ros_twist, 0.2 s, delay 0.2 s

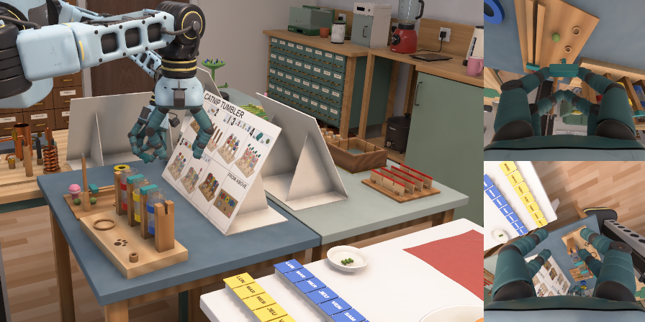R 404 -339 331, 0 1 -100, -100 4 0, 45, tips 18 -31 131, 19 30 131, -19 31 131, -19 -30 131. L 323 148 142, -37 -26 -89, 63 -77 -4, 33, tips 19 23 130, 19 -25 131, -19 -5 125, -19 5 125. Base. Camera 361 -1252 661, 16 92 -36, 99 -16 4

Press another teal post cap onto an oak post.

right_twist: {linear: {x: 0.000, y: 0.000, z: 0.000}, angular: {x: 0.00, y: 0.00, z: 0.00}}
right_gripper: {position: 0.045}
right_thumb: {thumb_x: 0.000, thumb_y: 0.000, thumb_z: 0.000}
right_index: {index_x: 0.000, index_y: 0.000, index_z: 0.000}
right_middle: {middle_x: 0.000, middle_y: 0.000, middle_z: 0.000}
right_ring: {ring_x: 0.000, ring_y: 0.000, ring_z: 0.000}
left_twist: {linear: {x: 0.040, y: -0.224, z: 0.079}, angular: {x: 0.01, y: -0.14, z: 1.02}}
left_gripper: {position: 0.018}
left_thumb: {thumb_x: 0.000, thumb_y: 0.000, thumb_z: 0.000}
left_index: {index_x: 0.000, index_y: 0.000, index_z: 0.000}
left_middle: {middle_x: 0.000, middle_y: 0.000, middle_z: 0.000}
left_ring: {ring_x: 0.000, ring_y: 0.000, ring_z: 0.000}
cmd_vel: {linear: {x: 0.000, y: 0.000}, angular: {z: 0.00}}
